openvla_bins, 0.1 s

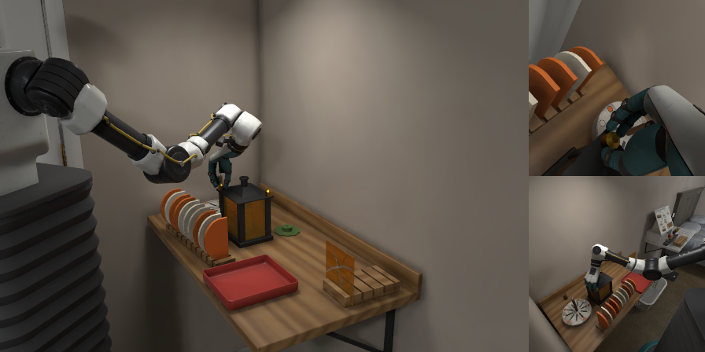R -139 25 1572, 1 95 30, -78 -18 60, 19, tips 15 29 125, 24 64 126, 6 64 125, -10 40 66, -21 39 60. Base. Camera 666, -1 -95 -30

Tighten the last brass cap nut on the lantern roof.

128 128 128 128 138 131 34 128 128 128 128 128 128 128 128 128 128 128 128 128 128 128 128 128 128
